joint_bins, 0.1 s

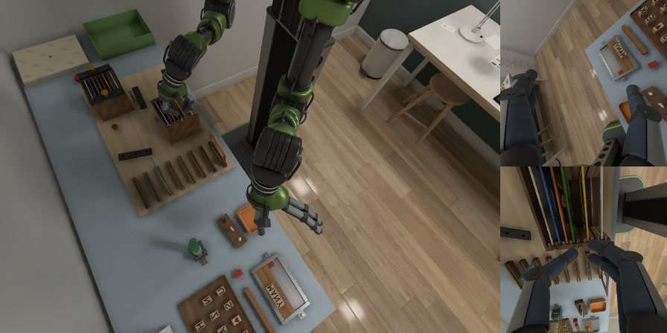R joints -43 -9 119 -24 -85 -139, 365 -11 174, -8 -1 -100, -100 3 8, 14, tips 0 -17 146, 12 15 146, -12 14 146. L joints 38 0 133 0 -110 91, 336 535 319, -18 68 -71, 67 -45 -59, 126, tips 0 75 145, 12 -74 147, -12 -74 147. Torso joints 751. Base. Camera 521 545 917, -30 -30 -91, -83 55 9

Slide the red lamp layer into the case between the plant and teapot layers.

116 133 122 124 124 137 26 128 128 128 128 128 128 128 128 128 128 128 128 128 128 128 255 128 128 128 128 128 128 128 128 128 128 128 128 128
